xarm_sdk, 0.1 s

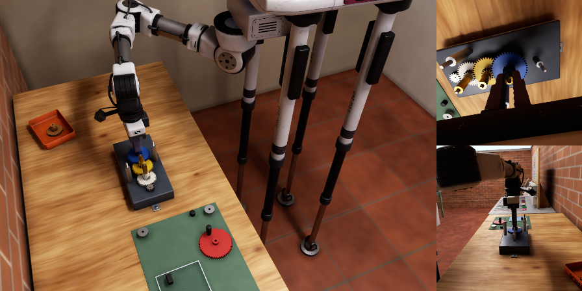R 590 143 961, 1 0 -100, 12 -99 0, 13. Base. Camera 592 1016 1850, -20 -66 -73, -96 28 1
arm.set_servo_cartesian([589.5, 143.1, 960.9, -180.0, -0.5, 6.9])
arm.set_gripper_position(99)
base.move(0.0, 0.0, 0.0)

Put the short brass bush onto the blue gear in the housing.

arm.set_servo_cartesian([589.6, 143.1, 961.0, -179.9, -0.5, 6.9])
arm.set_gripper_position(192)
base.move(0.1, 0.0, 0.0)
